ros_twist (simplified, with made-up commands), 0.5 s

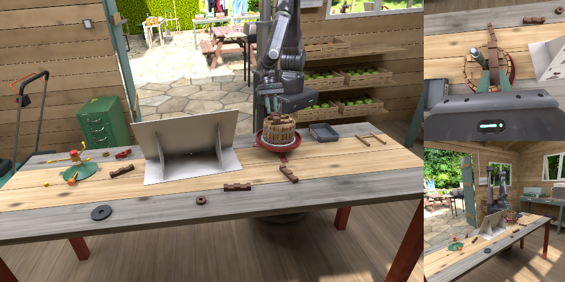R 306 -375 187, 51 -25 -82, -45 -90 0, 21. Base. Camera 1096 -1140 663, -76 42 -50, 52 85 -7

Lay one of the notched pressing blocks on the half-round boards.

twist: {linear: {x: 0.000, y: 0.000, z: -0.013}, angular: {x: 0.00, y: 0.00, z: -0.02}}
gripper: {position: 0.036}
cmd_vel: {linear: {x: 0.000, y: 0.000}, angular: {z: 0.000}}
